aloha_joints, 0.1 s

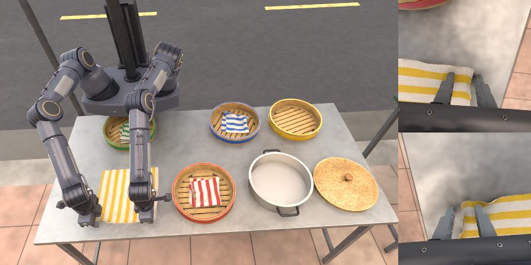R joints 5 86 20 42 133 -62 113, 646 -128 756, -2 -1 -100, -100 0 2, 33. L joints -17 92 -41 37 26 61 92, 650 92 756, -2 0 -100, 100 0 -2, 32. Torso joints 565. Base. Camera 1112 280 1796, -65 3 -76, 7 100 -2
[-0.303, 1.609, -0.717, 0.647, 0.452, 1.060, 1.601, 0.29, 0.081, 1.495, 0.350, 0.733, 2.322, -1.089, 1.981, 0.30, 0.565, 0.000, 0.000, 0.000]

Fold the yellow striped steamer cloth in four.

[-0.298, 1.618, -0.716, 0.638, 0.452, 1.058, 1.603, 0.29, 0.083, 1.503, 0.349, 0.726, 2.320, -1.086, 1.978, 0.30, 0.565, 0.000, 0.000, 0.000]
